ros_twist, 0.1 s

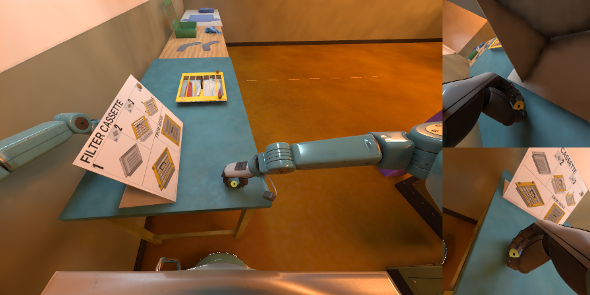R 384 -46 18, 0 1 -100, 36 93 1, 16, tips 16 29 124, 24 59 125, 6 62 125. L 590 423 19, 0 -1 -100, -96 28 0, 16, tips 15 -30 124, 24 -60 125, 6 -62 125. Base. Head 0 50. Camera 137 0 521, 64 0 -77, 0 -100 0

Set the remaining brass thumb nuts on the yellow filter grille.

right_twist: {linear: {x: -0.001, y: -0.002, z: 0.018}, angular: {x: 0.00, y: 0.00, z: 0.00}}
right_gripper: {position: 0.002}
right_thumb: {thumb_x: 0.000, thumb_y: 0.000, thumb_z: 0.000}
right_index: {index_x: 0.000, index_y: 0.000, index_z: 0.000}
right_middle: {middle_x: 0.000, middle_y: 0.000, middle_z: 0.000}
left_twist: {linear: {x: 0.003, y: -0.001, z: 0.024}, angular: {x: 0.00, y: 0.00, z: 0.00}}
left_gripper: {position: 0.002}
left_thumb: {thumb_x: 0.000, thumb_y: 0.000, thumb_z: 0.000}
left_index: {index_x: 0.000, index_y: 0.000, index_z: 0.000}
left_middle: {middle_x: 0.000, middle_y: 0.000, middle_z: 0.000}
cmd_vel: {linear: {x: 0.000, y: 0.000}, angular: {z: 0.00}}
head: {pan: 0.00, tilt: 0.00}
